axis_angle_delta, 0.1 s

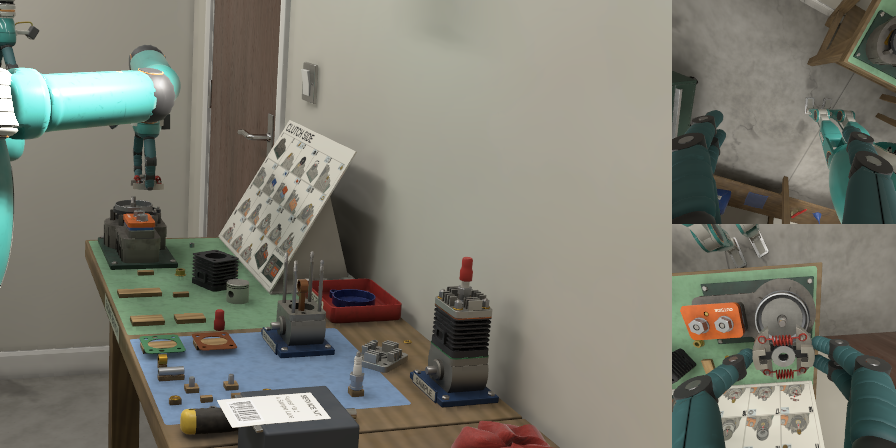R 488 96 149, 2 1 -100, 36 93 1, 62, tips 0 -41 146, 12 38 147, -12 38 147. L 309 407 303, 0 0 -100, 0 -100 0, 126, tips 0 75 145, 12 -74 147, -12 -74 147. Base. Camera -516 -1712 544, 63 75 -22, 77 -63 6

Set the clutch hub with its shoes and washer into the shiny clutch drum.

right position: -1.1 0.5 -0.5; gripper: 4.8; thumb: 0.0 1.2 -0.1; index: 0.0 -0.9 -0.1; middle: 0.0 -1.1 -0.1
left position: 0.0 0.0 0.0
base: 0.0 0.0 0.0
